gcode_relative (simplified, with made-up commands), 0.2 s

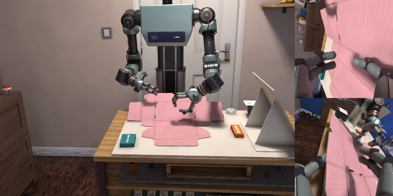R 351 -27 118, 19 91 -38, 87 2 49, 65, tips 0 -42 141, 12 41 142, -12 40 142. L 489 96 86, 2 -79 -61, -30 58 -76, 33, tips 0 27 130, 12 -23 131, -12 -23 131. Base. Camera 1827 218 592, -93 -19 -32, -19 98 -3

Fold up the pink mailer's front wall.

T1 G91 G1 X-0.3 Y0.1 Z-4.9 A0.0 B0.0 C0.0 S65.6
T2 G91 G1 X-23.5 Y-13.4 Z2.8 A0.4 B-7.4 C-1.7 S30.7
